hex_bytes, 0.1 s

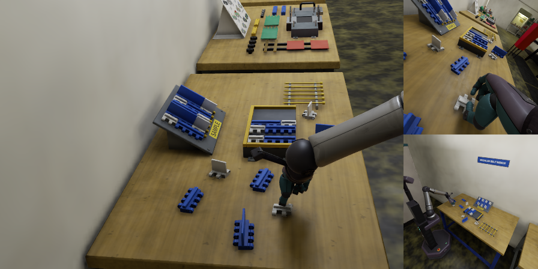R 158 728 1027, -20 98 6, 27 0 96, 8, tips 17 31 106, 18 63 108, 6 43 74, -10 40 66, -21 39 59. Base. Camera 766, -3 45 89, 100 8 0

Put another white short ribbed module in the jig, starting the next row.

7F1807852800800800EBE800800800800800800800800800800800800800800800800800800
